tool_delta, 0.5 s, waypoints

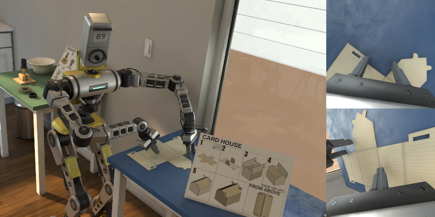R 68 931 1595, 50 83 24, -58 53 -62, 0. L 259 948 1646, 20 98 -8, -37 0 -93, 64. Base. Camera 1747, 4 39 92, 99 -11 0

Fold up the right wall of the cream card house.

R502500499 L506514496499496505534 B500500500
